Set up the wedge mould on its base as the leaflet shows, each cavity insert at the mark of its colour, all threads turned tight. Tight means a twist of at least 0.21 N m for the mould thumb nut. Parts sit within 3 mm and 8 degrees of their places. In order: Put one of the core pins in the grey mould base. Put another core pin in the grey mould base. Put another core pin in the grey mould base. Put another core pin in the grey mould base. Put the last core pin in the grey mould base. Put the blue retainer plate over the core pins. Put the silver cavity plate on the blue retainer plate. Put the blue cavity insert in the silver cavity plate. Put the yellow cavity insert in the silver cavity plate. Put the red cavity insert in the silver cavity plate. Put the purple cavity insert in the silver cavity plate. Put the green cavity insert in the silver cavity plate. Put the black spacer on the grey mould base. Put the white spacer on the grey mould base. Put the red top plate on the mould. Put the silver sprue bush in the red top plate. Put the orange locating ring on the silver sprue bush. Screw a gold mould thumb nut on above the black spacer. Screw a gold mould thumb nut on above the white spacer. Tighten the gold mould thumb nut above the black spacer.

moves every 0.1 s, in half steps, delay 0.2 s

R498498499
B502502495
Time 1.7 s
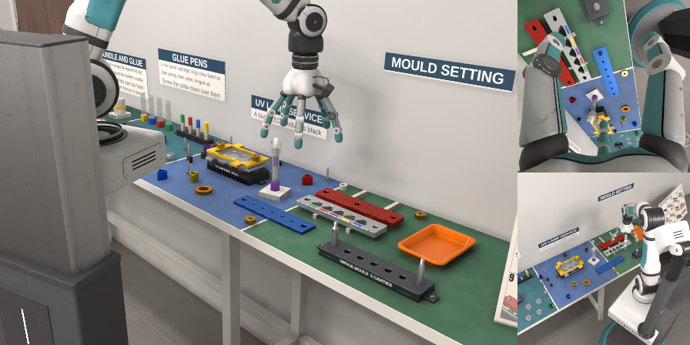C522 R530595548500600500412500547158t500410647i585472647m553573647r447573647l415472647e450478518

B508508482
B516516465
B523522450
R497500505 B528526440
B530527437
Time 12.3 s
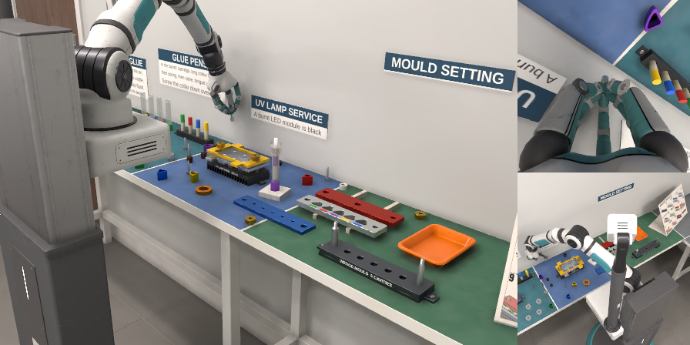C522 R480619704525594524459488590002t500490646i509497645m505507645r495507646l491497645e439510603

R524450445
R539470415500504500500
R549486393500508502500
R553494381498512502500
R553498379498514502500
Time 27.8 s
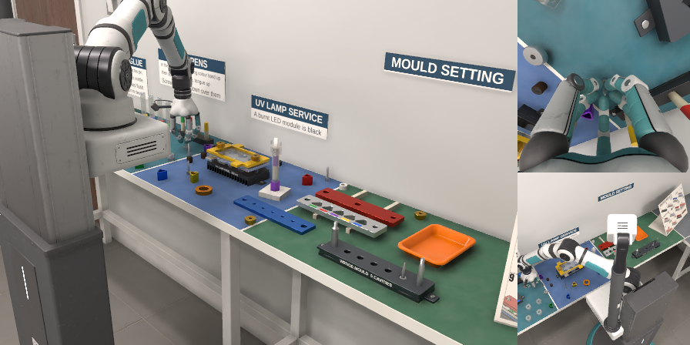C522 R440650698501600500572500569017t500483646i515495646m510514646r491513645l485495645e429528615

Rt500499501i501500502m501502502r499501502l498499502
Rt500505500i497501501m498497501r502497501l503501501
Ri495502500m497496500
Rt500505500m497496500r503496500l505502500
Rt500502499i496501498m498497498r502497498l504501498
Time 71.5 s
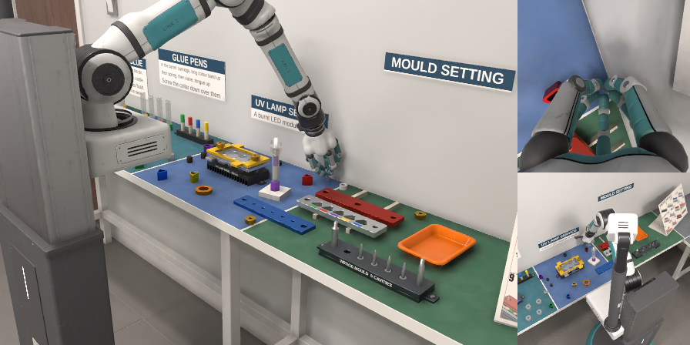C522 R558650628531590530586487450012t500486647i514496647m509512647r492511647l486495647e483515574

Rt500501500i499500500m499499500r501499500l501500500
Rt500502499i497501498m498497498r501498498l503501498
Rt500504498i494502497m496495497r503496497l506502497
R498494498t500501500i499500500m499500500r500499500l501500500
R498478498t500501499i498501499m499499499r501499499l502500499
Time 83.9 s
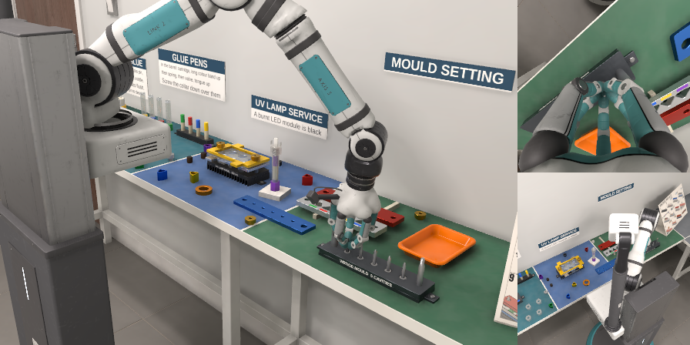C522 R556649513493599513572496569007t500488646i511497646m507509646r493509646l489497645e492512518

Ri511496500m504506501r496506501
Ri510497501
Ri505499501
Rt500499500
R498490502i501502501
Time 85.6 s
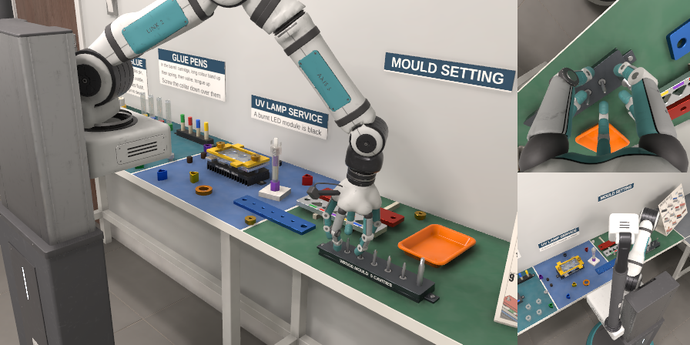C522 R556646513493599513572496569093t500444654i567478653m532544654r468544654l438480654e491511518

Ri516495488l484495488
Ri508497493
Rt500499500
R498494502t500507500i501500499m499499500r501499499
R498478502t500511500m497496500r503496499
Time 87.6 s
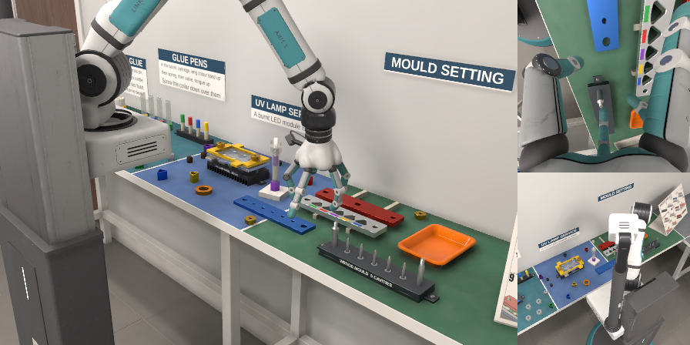C522 R538631536506600506591497459084t500444647i611464631m528538647r473538647l387463629e471489533

R474498534500564502500t500502499i501499499m497496499r503496499l501500501
R474498534500564502500t500501500i502499498m499499500r500499500l501500500
R472498534499562504500t500502500
R472500534499562504500t500504500i501500499m499498500r501498500
R474500534502562502500t500508498i498501502m496495498r504495498l501500500
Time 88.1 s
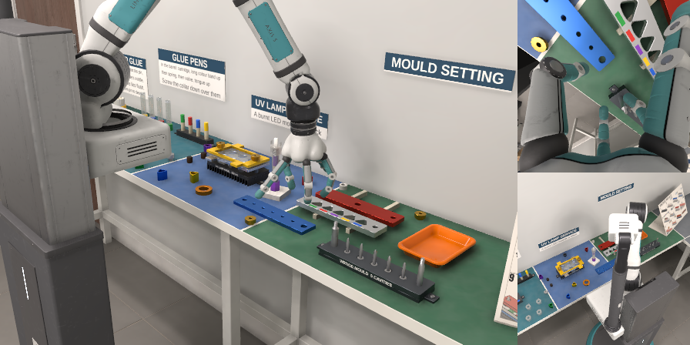C522 R532631545506600501552498414073t500452646i612464630m525535647r475535646l388464630e468486539

R472500534502562502500t500501500i500500499m500501500r500501500l496499496
R472500536501564504500l496499496
R472502536502564502500t500498501i503499497l496499496
R469506537502562502500i502499498
R469510537502562502500
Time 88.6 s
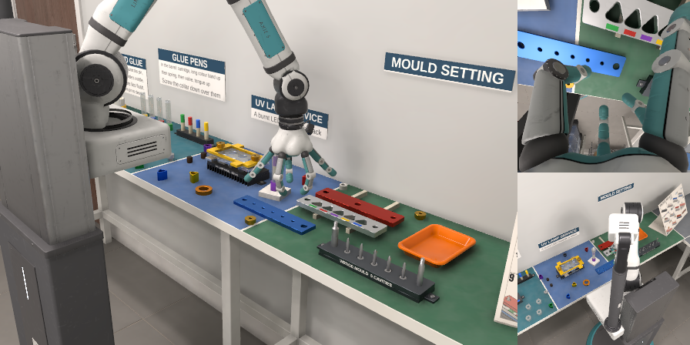C522 R525632554503600499501498400069t500457646i610464632m524534646r475534646l392465634e466486543

R469516539502562502500i504499497m501500500
R469522539504562503500
R474532532504554503500i502499498
R480542521502542500500
R490542510502524500500
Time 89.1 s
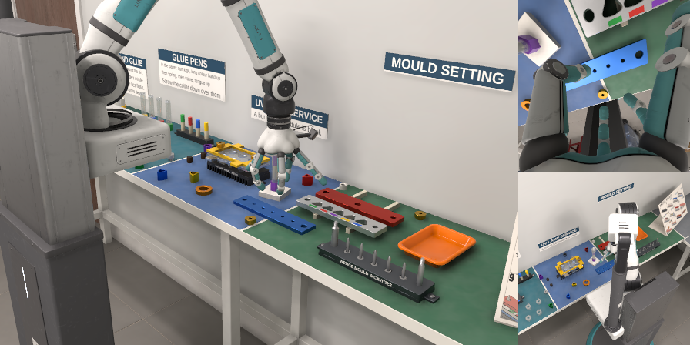C522 R516637566500600499440499420072t500456646i612464629m526535647r475535647l393465634e467487550

R496536501502508500500
R498520498
hold
hold
hold
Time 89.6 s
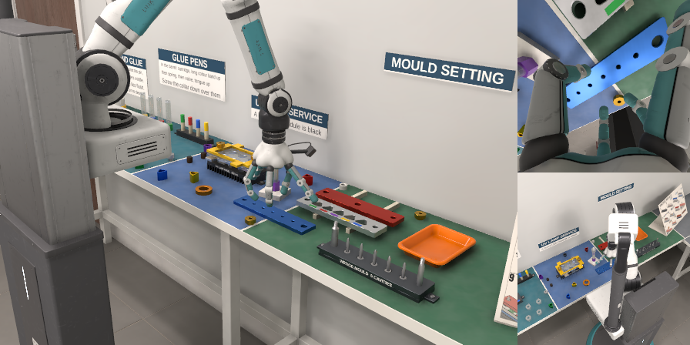C522 R514646568499600500428500430072t500456646i613463629m526535647r475535647l393465634e472492552

hold
R500500498
hold
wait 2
R498522498
R499546496
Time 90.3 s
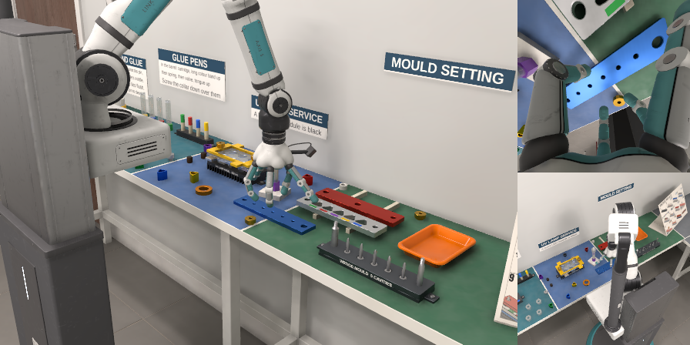C522 R514646568499600500429500430072t500456646i613463629m526535647r475535647l393465634e472492552

R501548496500502498500
R498538498
R496528497
R498518498
R500508500
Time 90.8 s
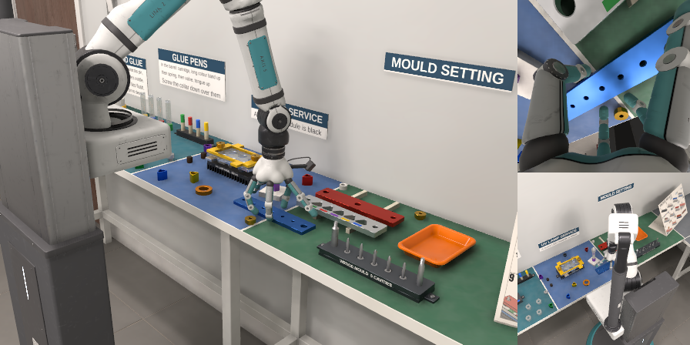C522 R514657567500600500428500431072t500456646i613463629m526535647r475536647l393465634e480499555

hold
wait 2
Rt500503500m498498500r501498500l494498495
Rt500504500m497497500r502496500
hold
Rt500505500m497496500
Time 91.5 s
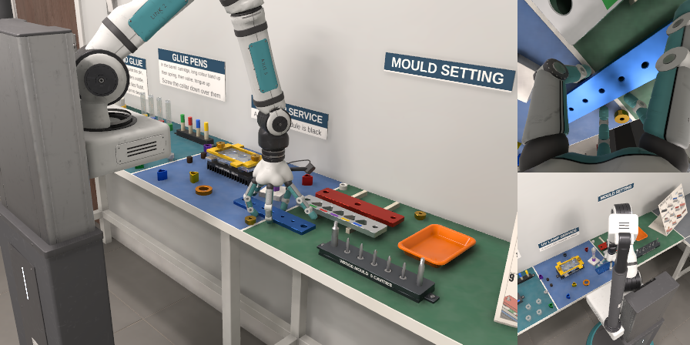C522 R514657567500600500428500431072t500457646i613463629m526536646r474536646l392465633e480500555

Rt500504500
Rt500505500
Rt500505500r503496500
Rt500505500
Rt500500499r503497500
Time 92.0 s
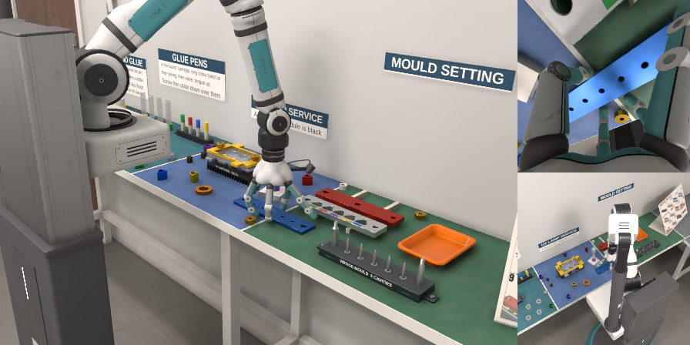C522 R514657567500600500428500431066t500461647i613463629m526536647r476533646l389464631e480500555

Rm497496500r499500500
Rm497496500
Rr500501500
Rt500499500
Rm497496500
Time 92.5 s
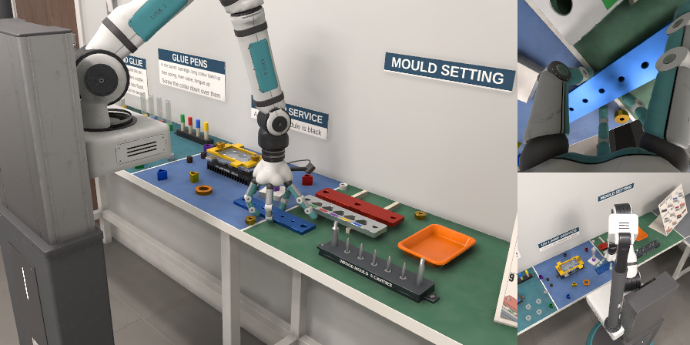C522 R514657567500600499428500431064t500461646i613463629m524533646r476532646l389464631e480500555

hold
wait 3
Rt500505499m497495499r503497499
Rt500518493i497501503m490486494r510487495l501500501
Rt500529487i494502505m483477489r516479490l504501504
R498504500t500530485i493503506m484477488r516477488l507502506
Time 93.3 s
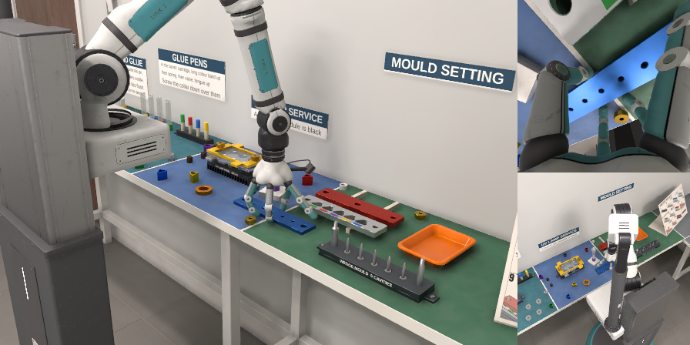C522 R514657567500600499428499431063t500461646i613463629m524532646r477532646l389464631e480500555

R498502498t500530485i494502505r514477489l507503506
R498498498i494502505m490477490r510477490l506502505
Ri494502505r507477490l505502504
Rt500531484i494502504m492477490r507476490l504501503
Ri496501503m492476490r506476490
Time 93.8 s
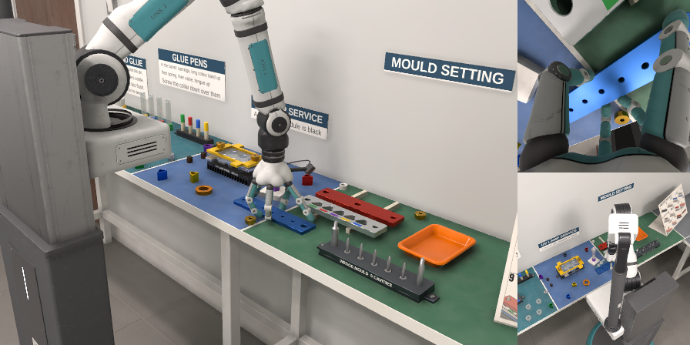C522 R514658567500600500428500431053t500464645i604466637m517529645r484529645l396466637e480500555

R498498500
Ri496501503m493476489r505475489
Ri507498494l493498494
Ri506498495l489497491
Ri506498495r506475489
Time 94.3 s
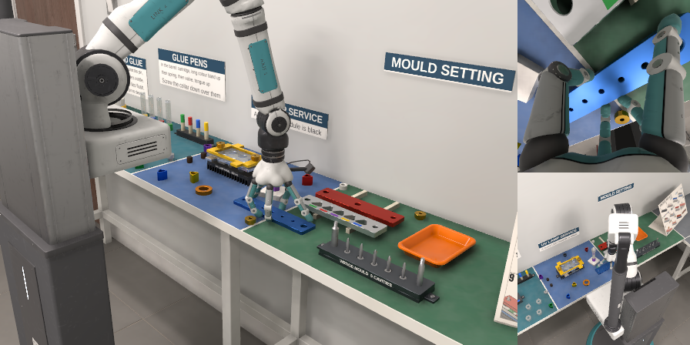C522 R514658567500600500428500431053t500464645i602467638m517529645r483529645l397466638e480500555

Ri506498495l491497492
Ri506498495l497499497
Ri504499496l501500500
hold
hold
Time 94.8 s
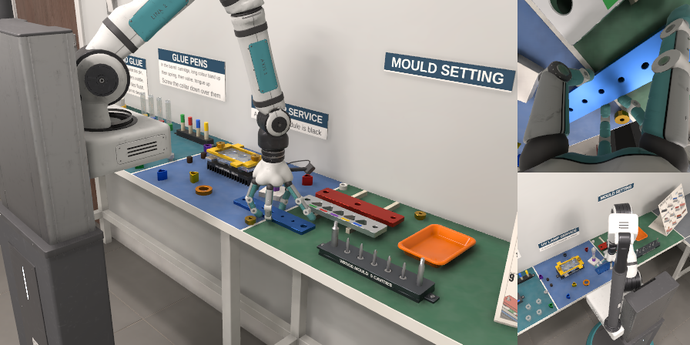C522 R514658567500600500428500430053t500464645i609464632m517529645r483529645l388464630e480500555

hold
hold
R498492498
R498486498
R500484500
R498484500
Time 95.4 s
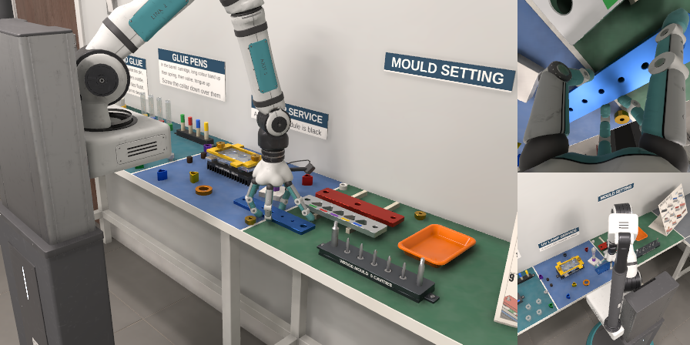C522 R514657567500600500428500431053t500464645i606466635m517529645r483529645l390464631e479499555

R498486500
hold
hold
hold
R498480498
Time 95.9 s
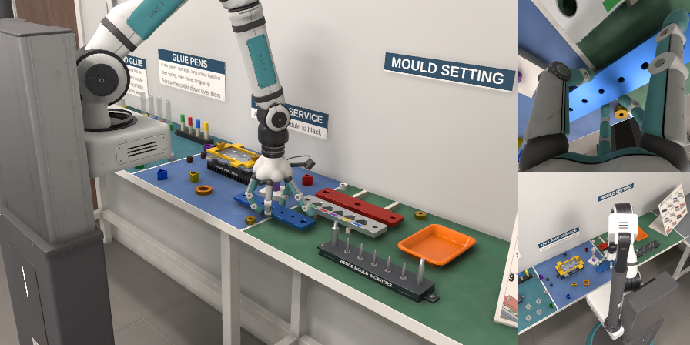C522 R514655568500600500428500431053t500464645i606466635m517529645r483529645l390464631e478498554

R498462498500498500500
R500444498500488500500
R503432496500476500500
R511430484500458500500
R522436469500444500500
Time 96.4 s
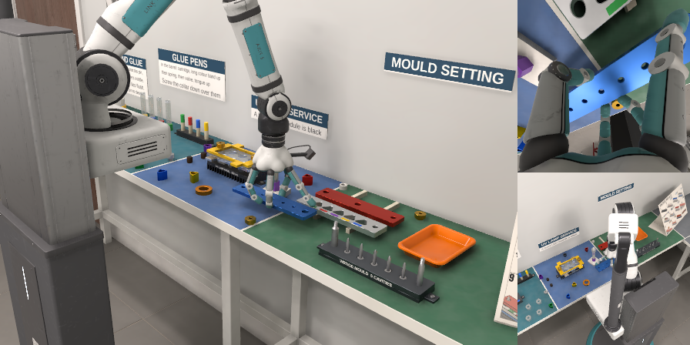C522 R515644567500600500435500424053t500464645i606466635m517529645r483529645l390464631e471490551

R534452457500438500500
R539468450500434500500
R539480450500432500500
R539486450500432500500
R537490452498434500500
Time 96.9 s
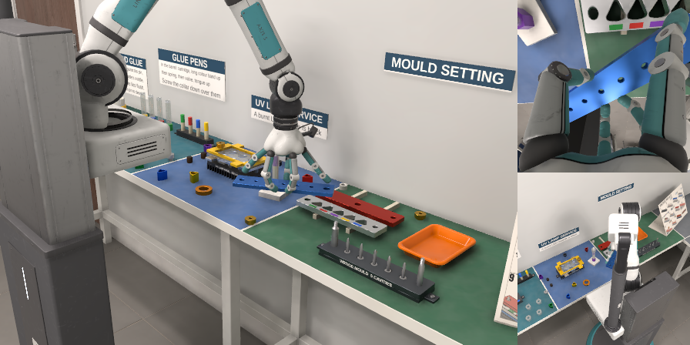C522 R523633556500600500489500401053t500464645i606466635m517529645r483529645l390464631e467486543

R536494454498434500500
R536496454500432500500
R534496453500432500500
R532496455500434500500
R534496457500434500500
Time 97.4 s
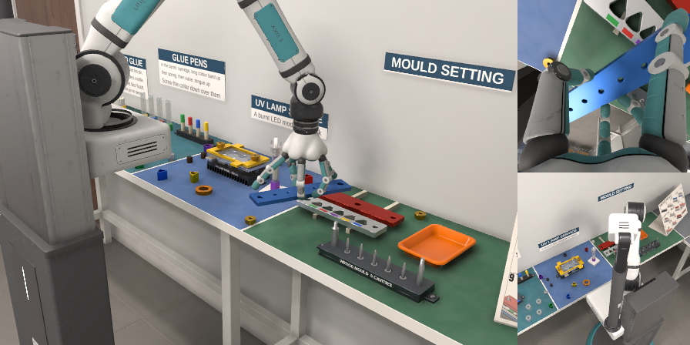C522 R534632543500600500550500414053t500464645i606466635m517529645r483529645l390464631e472489537

R536496457500434498500
R534498455498434498500
R534496455498432500500
R534496455500432500500
R534496455500434500500
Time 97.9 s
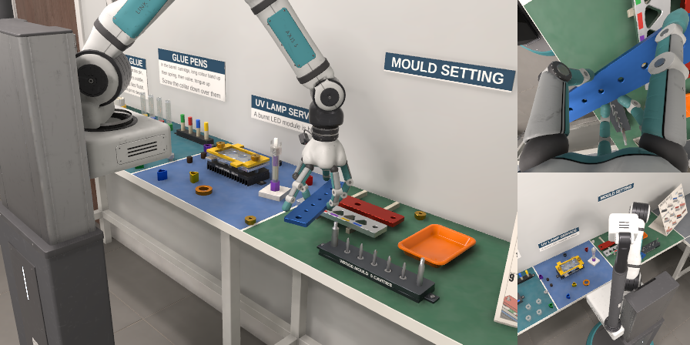C522 R544632531500600500592500461053t500464645i606466635m517529645r483529645l390464631e477493532

R534496453498434500500
R537494452498434498500
R539496450500434498500
R542496446500432500500
R544498443500434500500
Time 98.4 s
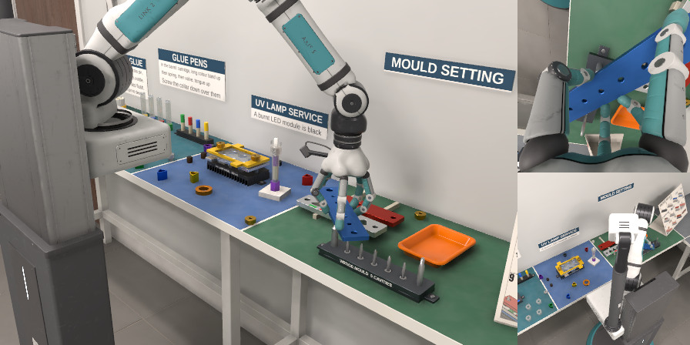C522 R555632518500600500597500523053t500464645i606466635m517529645r483529645l390464631e482498526

R547500439498438500500
R545502441498444500500
R534506453500466498500
R522510467
R509506483
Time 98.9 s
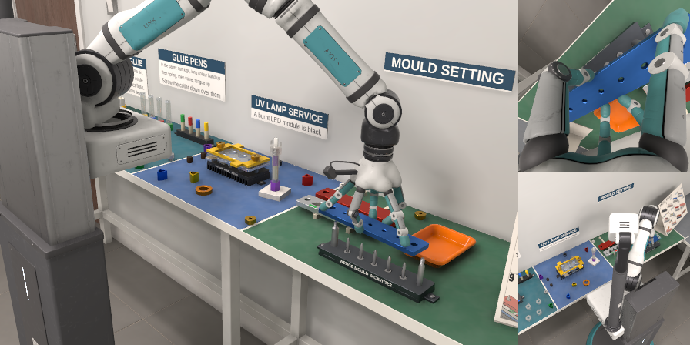C522 R567634503500600501573500569053t500464645i606466635m517529645r483529645l390464631e489508518

R501498496498500500500
R498494502
hold
hold
hold
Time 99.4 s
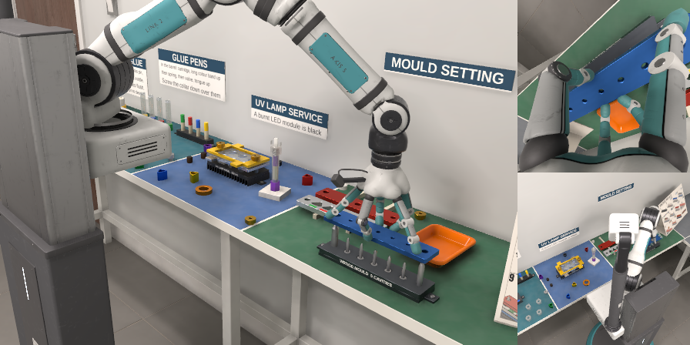C522 R569635500500600500572500569053t500464645i606466635m517529645r483529645l390464631e490509517

hold
R496496501
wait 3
R498496502500500502500
R497500504495498505500
R495504503495498505500
R496506501
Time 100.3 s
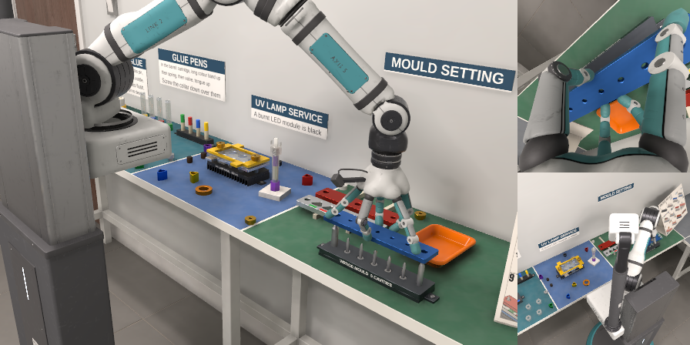C522 R569635501498600498572503569053t500464645i606466635m517529645r483529645l390464631e491510518

R498506500
R498506500
R498506502
R496506501
R498506500
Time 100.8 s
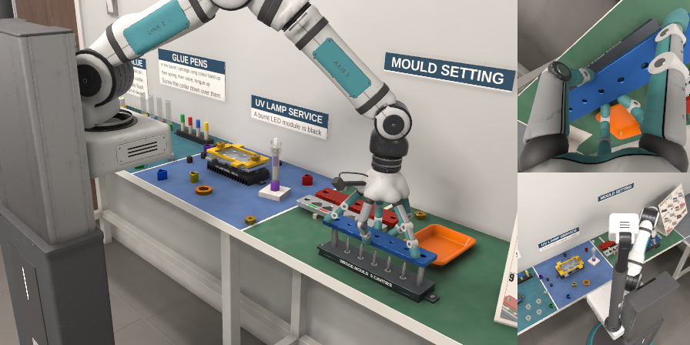C522 R568638501497600498572504570053t500464645i606466635m517529645r483529645l390464631e492512518

R498506500
R498506500
R496504499
R496504499
R498506500
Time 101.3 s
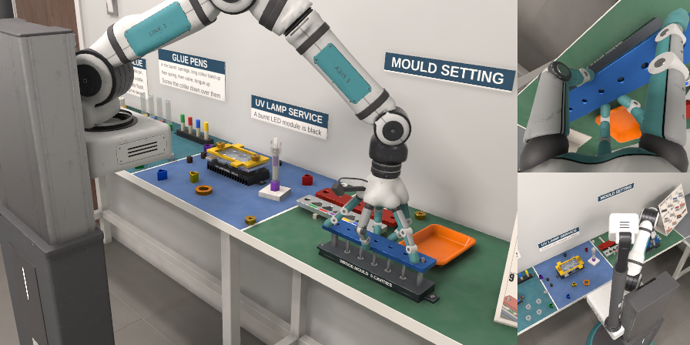C522 R568641501497600498572504570053t500464645i606466635m517529645r483529645l390464631e493514518

R496508499
R496506499
R496506499
R496508499
R496508499
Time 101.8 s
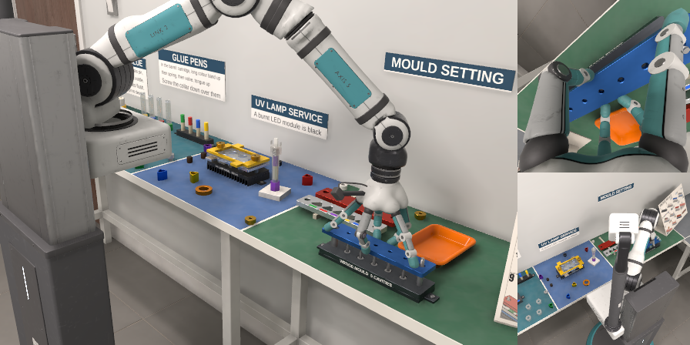C522 R569644501497600498572504570053t500464645i606466635m517529645r483529645l390464631e494515518

R496506499
R496506499
R496506499
R496506499
R496506499
